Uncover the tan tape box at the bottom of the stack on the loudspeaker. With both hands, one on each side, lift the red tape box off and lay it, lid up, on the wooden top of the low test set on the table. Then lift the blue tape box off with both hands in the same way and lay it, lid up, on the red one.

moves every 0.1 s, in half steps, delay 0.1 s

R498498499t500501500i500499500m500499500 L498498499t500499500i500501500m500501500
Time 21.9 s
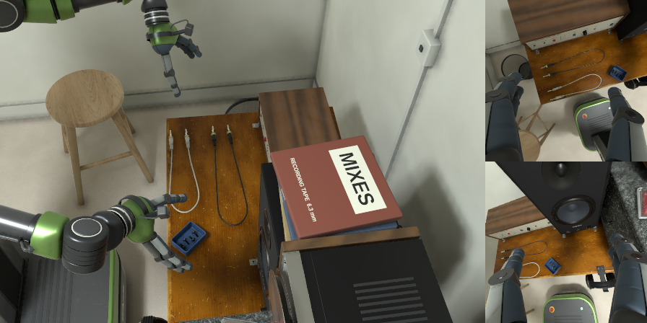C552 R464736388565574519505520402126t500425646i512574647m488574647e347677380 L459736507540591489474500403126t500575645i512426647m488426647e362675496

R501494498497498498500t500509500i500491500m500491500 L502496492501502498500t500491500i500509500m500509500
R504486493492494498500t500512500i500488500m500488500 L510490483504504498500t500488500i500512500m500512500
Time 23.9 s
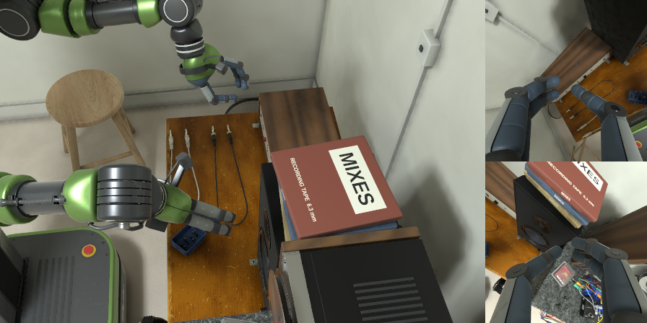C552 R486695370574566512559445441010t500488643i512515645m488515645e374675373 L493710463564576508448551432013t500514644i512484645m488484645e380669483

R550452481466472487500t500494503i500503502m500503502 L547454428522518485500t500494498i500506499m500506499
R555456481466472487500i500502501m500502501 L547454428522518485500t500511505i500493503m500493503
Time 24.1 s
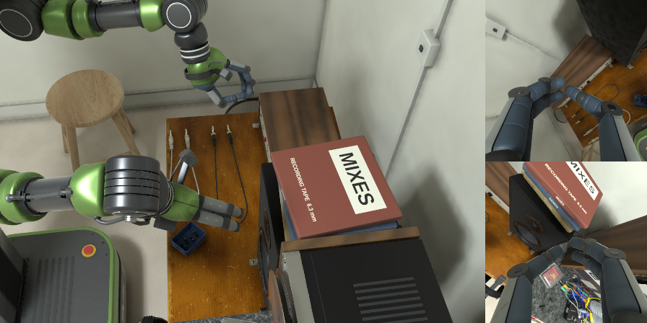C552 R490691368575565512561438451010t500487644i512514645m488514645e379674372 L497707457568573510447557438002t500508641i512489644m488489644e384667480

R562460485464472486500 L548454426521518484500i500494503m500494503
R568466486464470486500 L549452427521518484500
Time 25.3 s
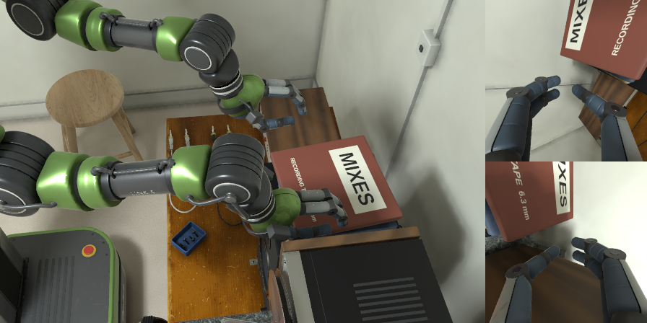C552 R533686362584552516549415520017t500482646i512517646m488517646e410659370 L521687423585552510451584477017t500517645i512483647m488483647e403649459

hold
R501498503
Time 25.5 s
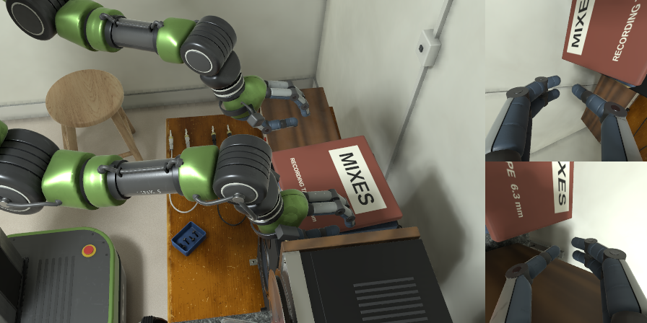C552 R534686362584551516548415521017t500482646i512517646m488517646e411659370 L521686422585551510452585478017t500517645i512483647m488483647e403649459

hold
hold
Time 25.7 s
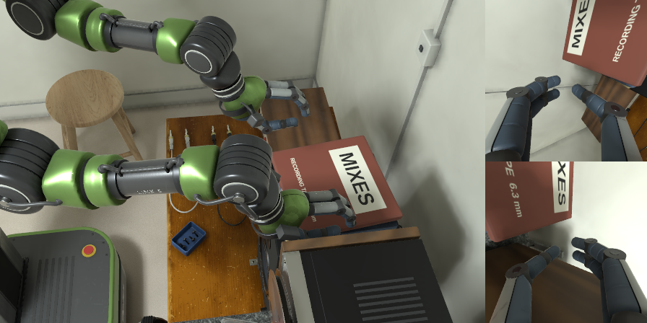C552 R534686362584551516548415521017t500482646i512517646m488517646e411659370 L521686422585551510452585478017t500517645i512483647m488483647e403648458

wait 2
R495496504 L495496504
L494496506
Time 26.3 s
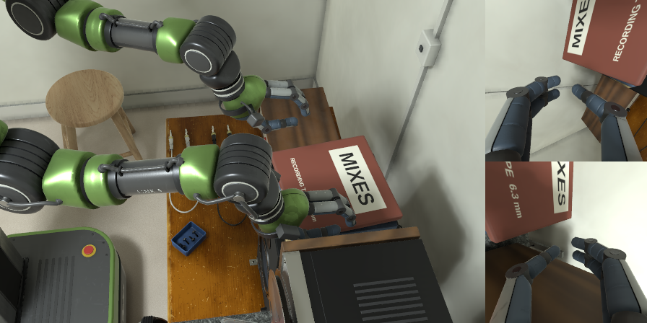C552 R534686363584551516548415521017t500482646i512517646m488517646e411659370 L521686423585551510452585478017t500517645i512483647m488483647e403649459

hold
hold
R496496502
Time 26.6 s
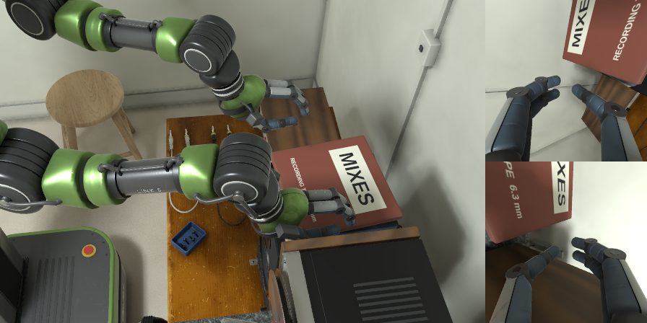C552 R534686363584551516548415521017t500482646i512517646m488517646e411659370 L521686423585551510452585478017t500517645i512483647m488483647e403649459

hold
Re505508499 L496496502e505506499
Re508514498 Le506514497
Re510522499 Le508520498
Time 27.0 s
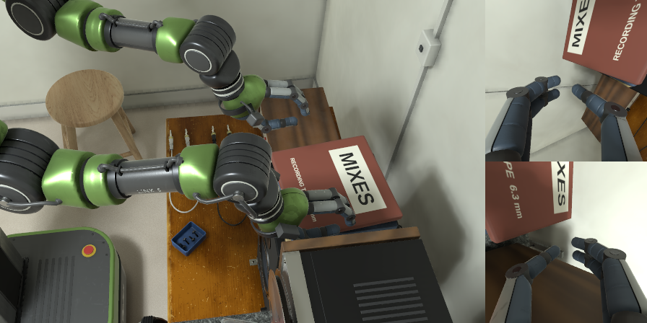C552 R534686363584551516548415521017t500482646i512517646m488517646e411659370 L521686423585551510452585478017t500517645i512483647m488483647e403649459

Re513524498 Le509524496
R497496501e513528498 Le509528496
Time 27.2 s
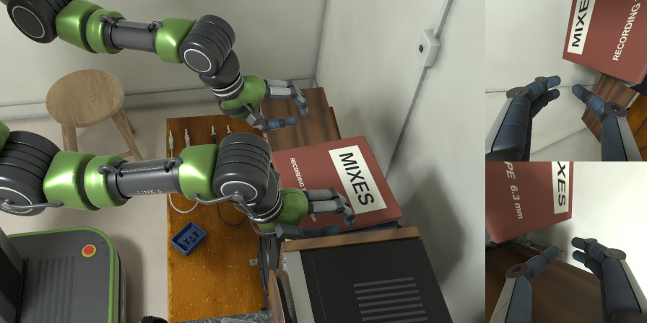C552 R534686363584551516548415521017t500482646i512517646m488517646e411662370 L521686423585551510452585478017t500517645i512483647m488483647e403652459

Re515532497 Le509534496
Re515536497 Le512536495
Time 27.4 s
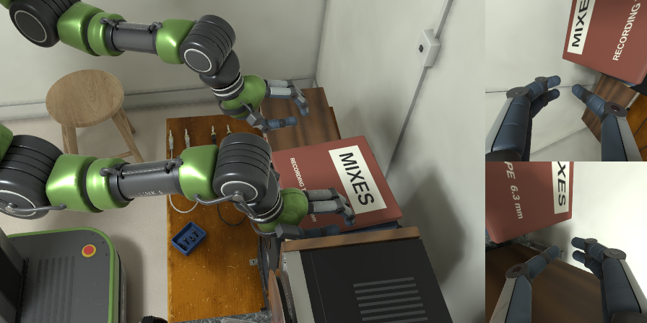C552 R534686363584551516548415521017t500482646i512517646m488517646e412663370 L521686423585551510452585478017t500517645i512483647m488483647e404654458

Re518538497 Le512538495
Re518538497 L499494502e513538494
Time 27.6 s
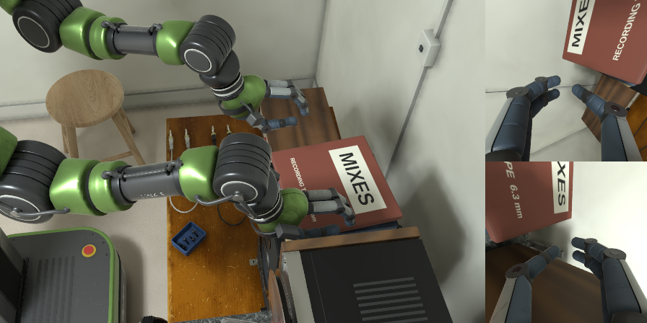C552 R534686363584551516548415521017t500482646i512517646m488517646e413666370 L521686423585551510452585478017t500517645i512483647m488483647e404657458

Re520538498 Le515538495
Re520538498 Le515538495
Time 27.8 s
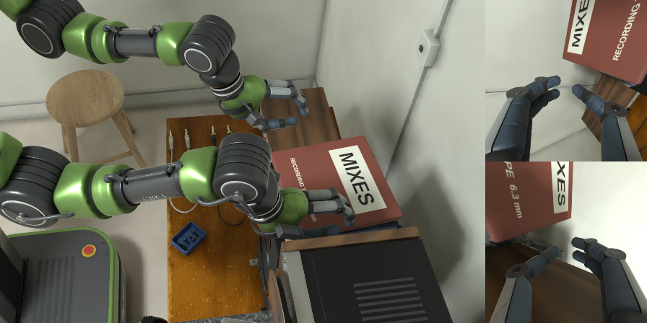C552 R534686363584551516548415521017t500482646i512517646m488517646e414671370 L521686423586551510452585478017t500517645i512483647m488483647e405662458

Re521538496 L496498502e515538495
Re521538496 Le515538495
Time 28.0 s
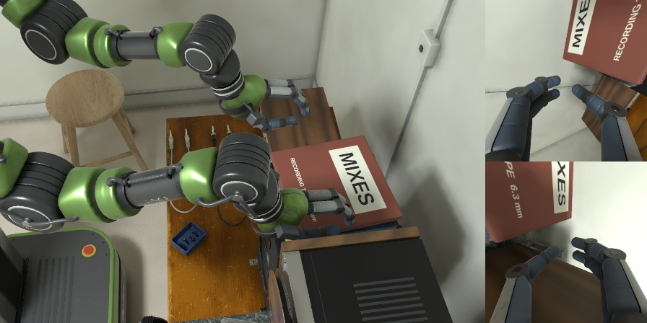C552 R534686363584551516548415521017t500482646i512517646m488517646e416675369 L521686423585551510452585478017t500517645i512483647m488483647e406665457

Re523536497 Le516536493
Re523536497 Le516536493
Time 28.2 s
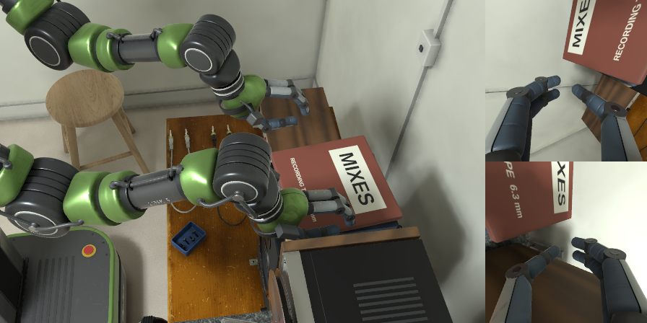C552 R534686363584551516548415521017t500482646i512517646m488517646e417678369 L521686423585551510452585478017t500517645i512483647m488483647e407669457

Re523536497 Le516534493
Re521532496 Le516532493
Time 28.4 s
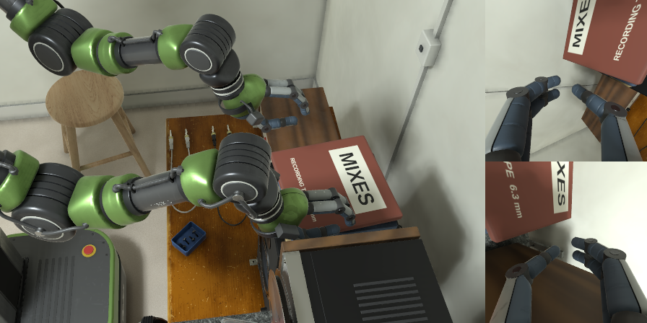C552 R534686363584551516548415521017t500482646i512517646m488517646e419681369 L521686423585551510452585478017t500517645i512483647m488483647e408672456

Re520528498 L497498501e515526495
R498498503e515522497 Le512520495
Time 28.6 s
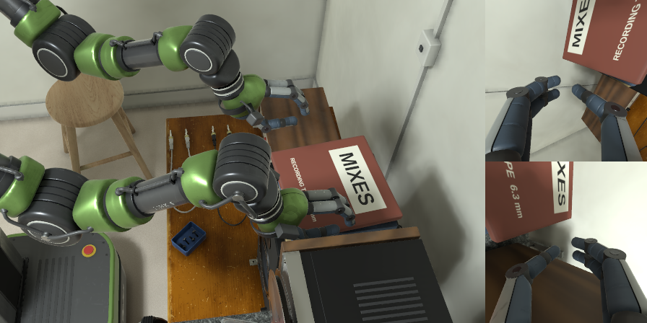C552 R534686363584551516548415521017t500482646i512517646m488517646e419683369 L521686423585551510452585478017t500517645i512483647m488483647e408673456

Re513516498 L496500502e509516496
Le508510498
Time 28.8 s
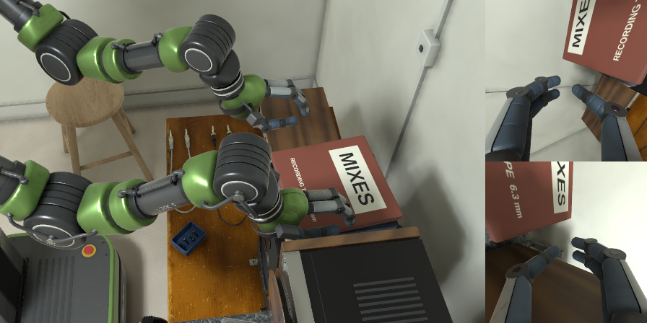C552 R534686363584551516548415521017t500482646i512517646m488517646e421685369 L521686423585551510452585478017t500517645i512483647m488483647e409676456

hold
hold
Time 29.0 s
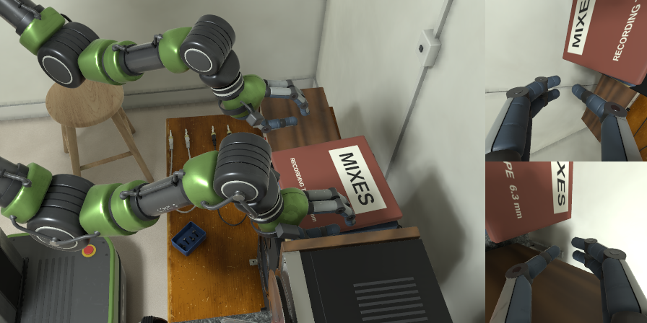C552 R534686363584551516548415521017t500482646i512517646m488517646e421686369 L521686423585551510452585478017t500517645i512483647m488483647e410677455

R497500501
hold
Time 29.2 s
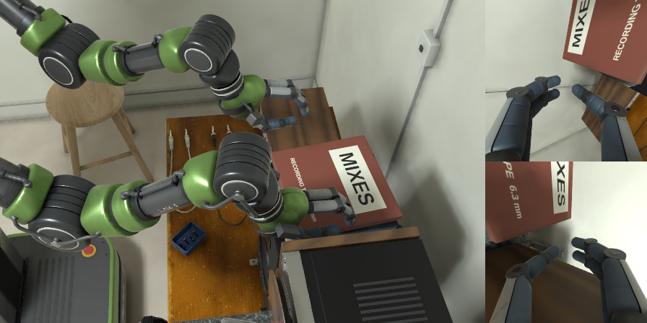C552 R534686363584551516548415521017t500482646i512517646m488517646e422686369 L521686423585551510452585478017t500517645i512483647m488483647e410677455

hold
hold
R512512507 L512516503
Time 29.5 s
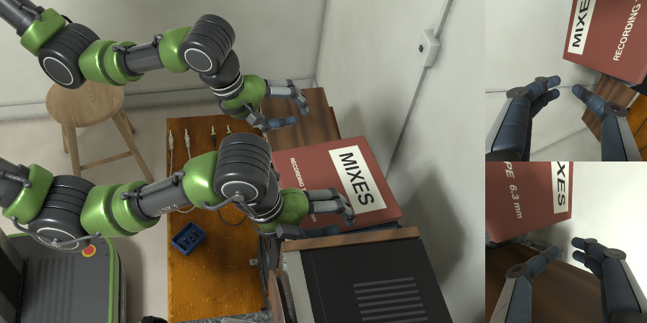C552 R534686363584551516548415521017t500482646i512517646m488517646e422686368 L521686423585551510452585478017t500517645i512483647m488483647e410677455

R528528512 L530530504
R544542516500498500500 L545544506
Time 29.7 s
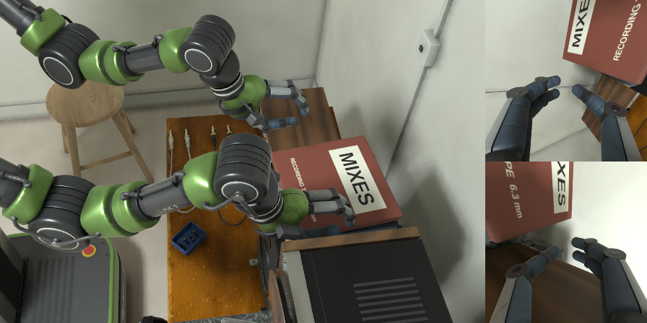C552 R534686363584551516548415521017t500482646i512517646m488517646e422686369 L521686423585551510452585478017t500517645i512483647m488483647e410677455

R554550518 L554550506
R556548519 L556550507
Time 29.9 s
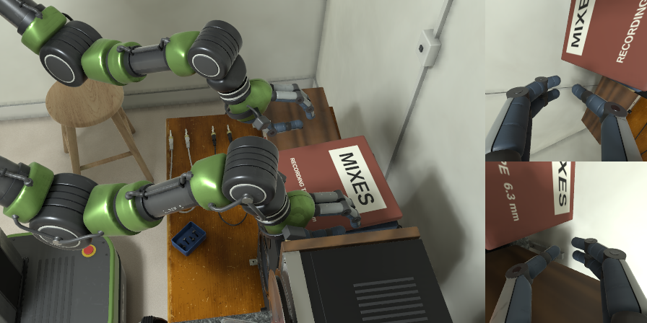C552 R538689364584551516548415521017t500482646i512517646m488517646e423685369 L525690423585551510452585478017t500517645i512483647m488483647e411676456

R552544518 L554544506
R545534519 L548534505
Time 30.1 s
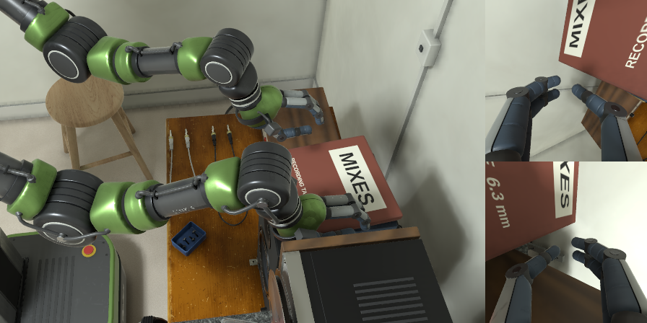C552 R543694365584551517548415521017t500482646i512517646m488517646e425683370 L530694423585551510452585478017t500517645i512483647m488483647e414673456

R537522519 L541524501
R523512520 L528512495
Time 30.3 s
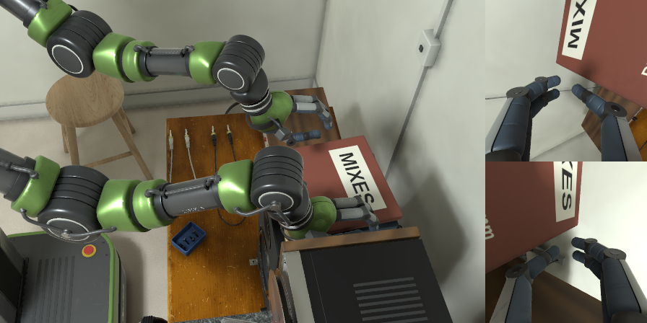C552 R548698367584551517548415521017t500482646i512517646m488517646e427680371 L535698424585551510452585478017t500517645i512483647m488483647e417667456

R510504522 L515504490
R500500521 L505500487
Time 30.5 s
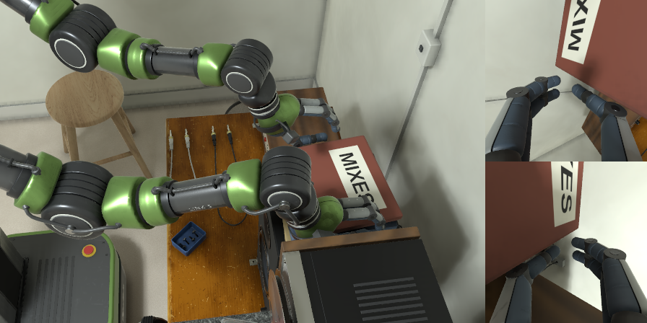C552 R550699368584551517548415521017t500482646i512517646m488517646e428679371 L538699423585551510452585478017t500517645i512483647m488483647e418665455

R494498518 L501498487
R493496512 L499494490
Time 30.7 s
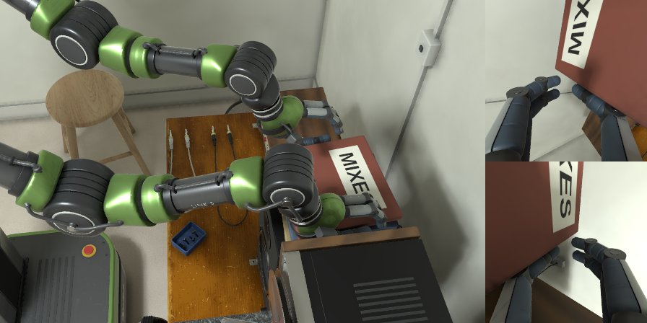C552 R550699370584551516548415521017t500482646i512517646m488517646e428679372 L539699422585551510452585478017t500517645i512483647m488483647e420663454

R494494510 L499492495
R497488510 L496486495t500501501
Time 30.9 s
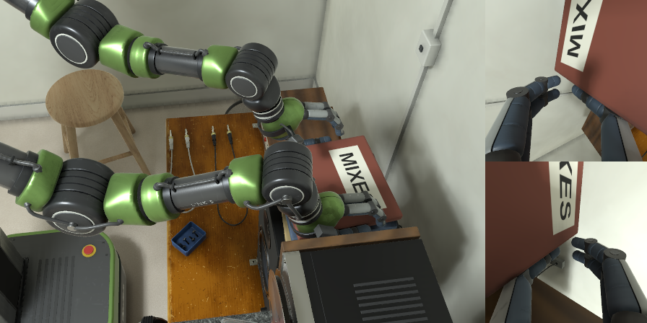C552 R550699370584551516548415522018t500482646i512517646m488517646e428680372 L539699422585551510452585479017t500518645i512483647m488483647e420662454

R497478510 L496476495498498499500
R495466509 L496464495
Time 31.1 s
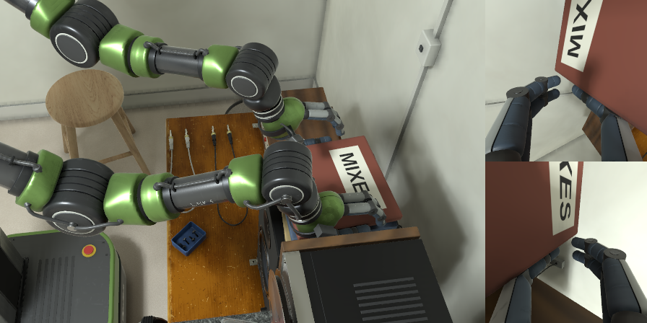C552 R550698370584551517548415522018t500481646i512517646m488517646e428679372 L539699422585551510452585479018t500518646i512483647m488483647e420662454

R495456509 L496454495
R495454509t500502499 L494454494
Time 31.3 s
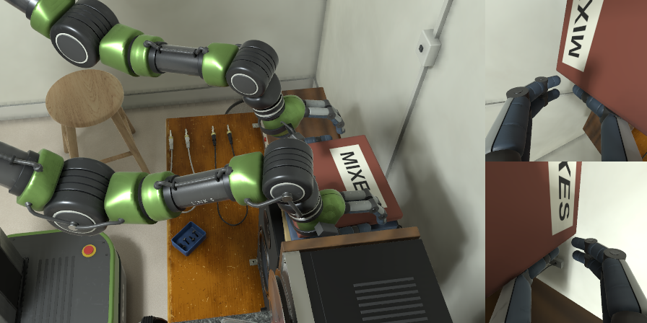C552 R550696370584551517547415522019t500480646i512517646m488517646e429679372 L539696422585551510452585479019t500519646i512483647m488483647e420661454

R495460509 L496458495
R495470509t500503499 L496470495
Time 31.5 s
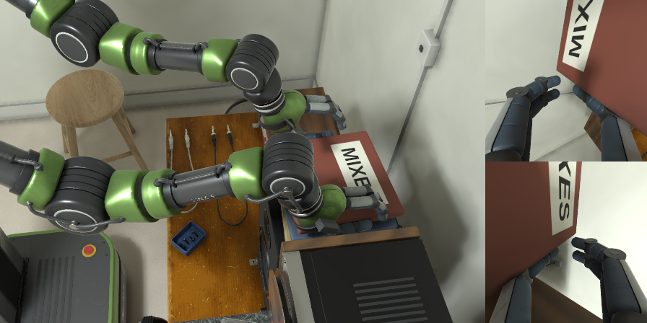C552 R550693370584551517547415522019t500480646i512517646m488517646e429678372 L539694422585551510452585479019t500519646i512483647m488483647e420661454

Rt500503499 L496480495t500499499
hold
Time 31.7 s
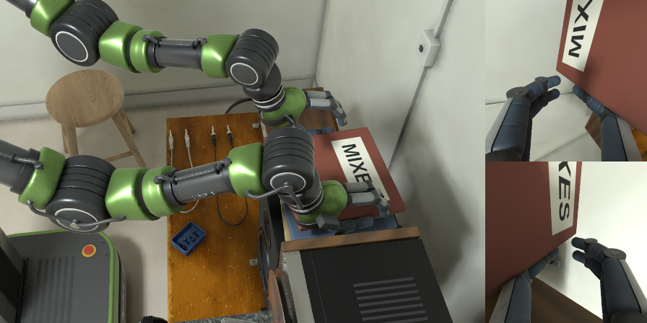C552 R550691370584551517548415522019t500481646i512517646m488517646e430677372 L539691422585551510452585479019t500519646i512483647m488483647e421660454

Rt500503499
hold
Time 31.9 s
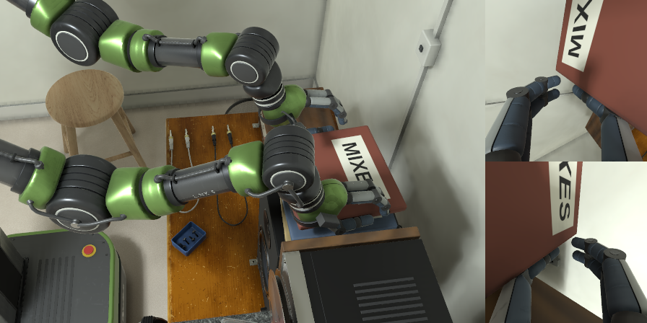C552 R550690370584551517548415522018t500481646i512517646m488517646e430677372 L539691422585551510452585479018t500518645i512483647m488483647e421660454

hold
R495496529 L497492517498500499500
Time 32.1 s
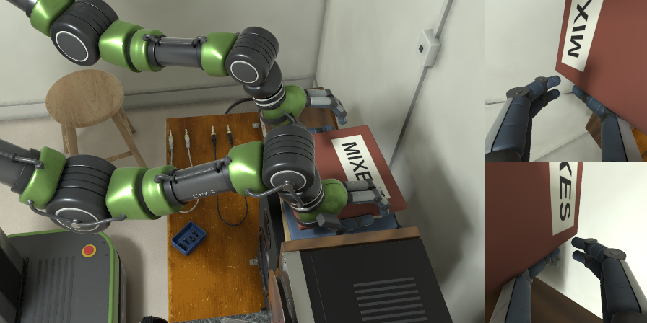C552 R550690370584551517548415522018t500482645i512517646m488517646e430677372 L539691422585551510452585479018t500518645i512483647m488483647e421660454

R494494554500504500500 L499492541498502499500
R493494588500506500500 L502490575498504499500t500499500
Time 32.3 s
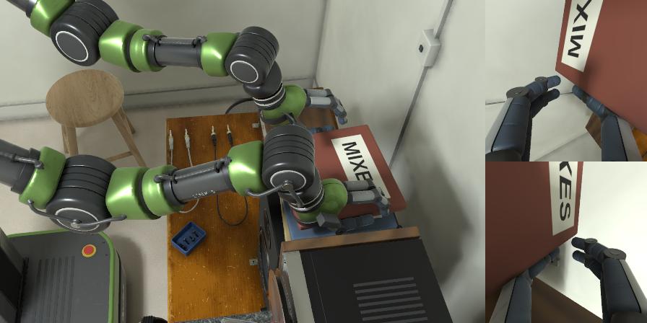C552 R550690371584551517547415522018t500482645i512517646m488517646e430677373 L539690423585551510452585479018t500518645i512483647m488483647e420662455

R493492616500508500500t500503499 L504490604497506501500
R491492636502510501500 L506492626497506501500
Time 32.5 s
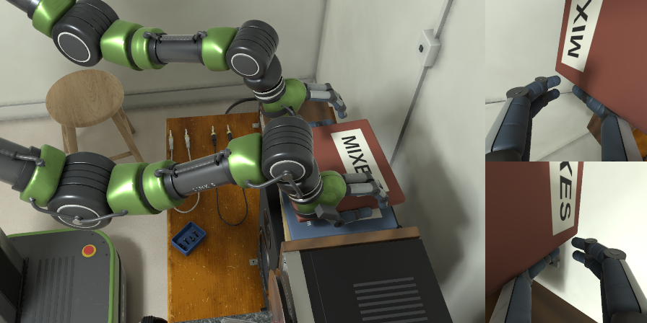C552 R550690375584551515548415522018t500482645i512517646m488517646e430677375 L539690427586551509452585480018t500518645i512483647m488483647e420663457

R491494647503510499500 L507494636498506499500
R491496652503510499500 L508496641498508499500
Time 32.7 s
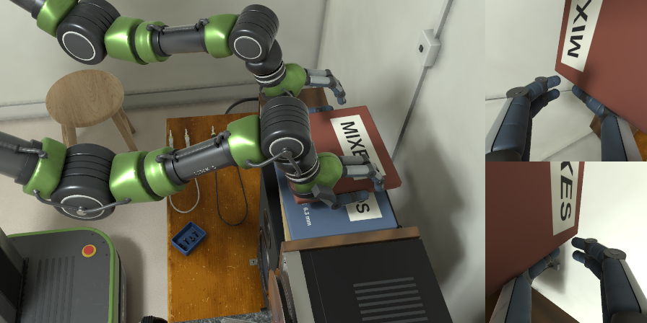C552 R550690385585551513548415521017t500482645i512517646m488517646e430678380 L540690437586551507451585481017t500518645i512483647m488483647e420667462

R490500653503510499500t500502500 L508500641498508499500
R490506653500512500500 L508504641498508499500
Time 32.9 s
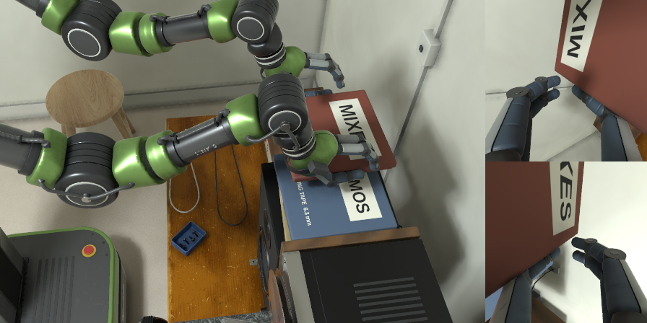C552 R549690396585551511549415519017t500482645i512517646m488517646e430678385 L541690448586551505450585482017t500517645i512483647m488483647e420670469

R490512653500512500500 L506512640498508499500t500500501
R488522652500510500500 L506520640498508499500
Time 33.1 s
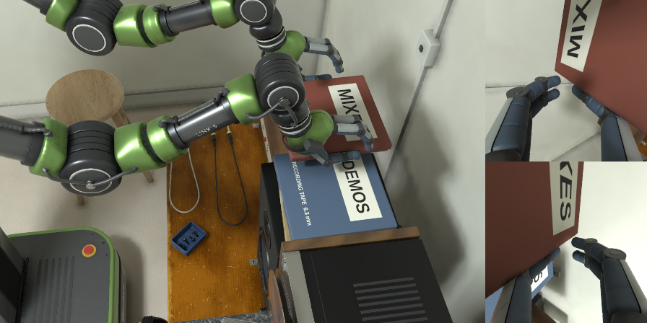C552 R549691410585551508549415518017t500482646i512517646m488517646e429676395 L542691463586551502450585484017t500518645i512483647m488483647e420672478

R489530651503510499500 L506532637498508499500t500501501
R489548642503510499500 L505548630497508501500t500501500
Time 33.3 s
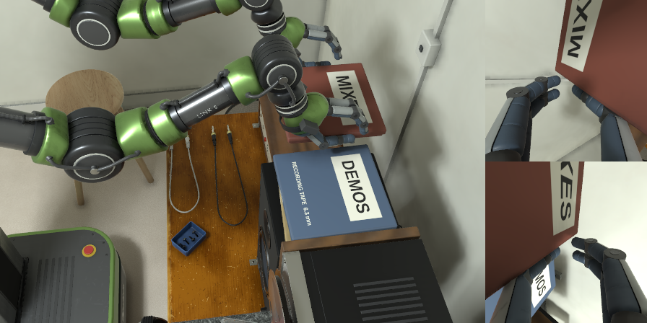C552 R548693422586551506550415517017t500482646i512517646m488517646e429674401 L543693474586551500450585485017t500518646i512483647m488483647e420673484

R490566628503510499500 L506566617499506502500
R490586601 L504588588499504502500
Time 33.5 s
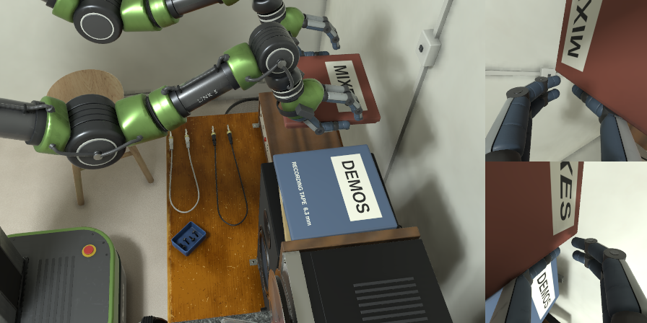C552 R548695430586551504550415516017t500482646i512517646m488517646e429673403 L543695483586551498449585486018t500518646i512483647m488483647e420674487

R491598571 L501600558500504500500
R492592542 L497594529498502499500
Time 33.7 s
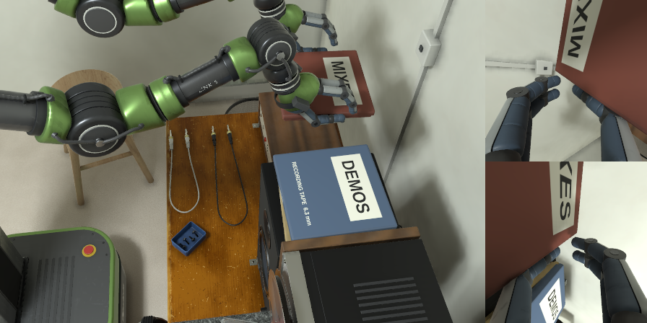C552 R548702439586551502550415515017t500482646i512517646m488517646e429671408 L544702492586551496449585487018t500518646i512483647m488483647e420674491

R494574522t500501499 L495576509
R494546510 L495548497
